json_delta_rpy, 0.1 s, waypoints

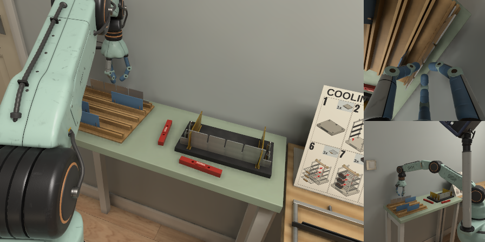R 601 247 73, 0 0 -100, 100 -2 0, 22, tips 0 -19 147, 16 10 147, -16 10 146. Base. Camera -199 -252 528, 79 22 -57, 32 -94 8

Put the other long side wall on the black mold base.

{"arm": {"position": {"x": 0.0, "y": 0.4, "z": -26.9}, "rotation": {"roll": 0.0, "pitch": 0.0, "yaw": 0.1}, "grip": 0.16, "thumb": {"thumb_x": 0.0, "thumb_y": -0.8, "thumb_z": -0.6}, "index": {"index_x": -0.5, "index_y": 0.4, "index_z": -0.7}, "middle": {"middle_x": 0.0, "middle_y": 0.2, "middle_z": 0.1}}}
